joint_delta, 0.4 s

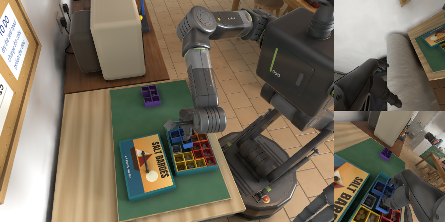R joints 117 -1 -118 77 -70 106 -2, 487 -50 84, 7 -5 -100, -30 -95 2, 20, tips 16 23 124, 15 70 125, 7 45 63, -10 43 56, -22 42 51. L joints 115 77 -68 116 86 -93 38, 437 358 282, 0 0 -100, -100 0 0, 96, tips 15 12 123, 21 -106 124, 4 -106 125, -13 -107 122, -28 -104 102. Torso joints 192. Base. Camera 779 348 765, -32 -57 -76, -87 50 0

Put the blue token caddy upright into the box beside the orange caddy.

R499497506558440490591485t501508499i501492499m500500500r500500500l501500500 L502499501499501498500500 T499 B500500500
